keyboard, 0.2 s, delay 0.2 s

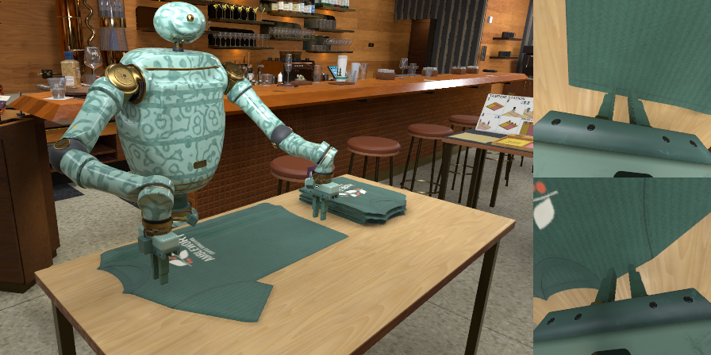R -242 542 913, 0 100 -1, 69 0 -72, 22. L 194 546 1339, -1 100 0, -69 0 72, 22. Base. Camera 597, 1 30 95, 100 -3 0

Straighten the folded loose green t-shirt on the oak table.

R> f10 z33 L> f9 s1 z33
